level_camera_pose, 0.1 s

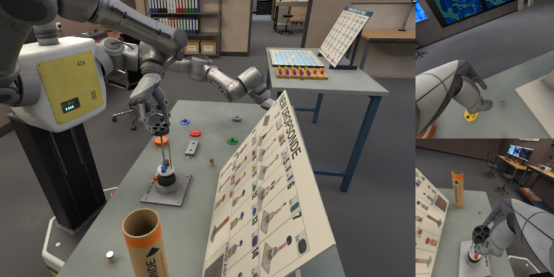R -143 331 618, 30 93 -23, -59 0 -80, 31, tips 13 16 134, 16 77 135, 7 49 67, -11 47 60. L 247 469 768, -3 95 -31, -99 2 17, 17, tips 15 -28 134, 17 -74 135, 7 -47 80, -11 -43 71. Base. Camera 566, -1 52 86, 100 1 0
R464583404530593477441500420031t500500500i500500500m500500500r500500500 L562617442497595469401502517017t500500500i500500500m500500500r500500500 B500500500

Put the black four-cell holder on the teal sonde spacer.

R464584405530593477441500420016t501516498i502486497 Lt500501500
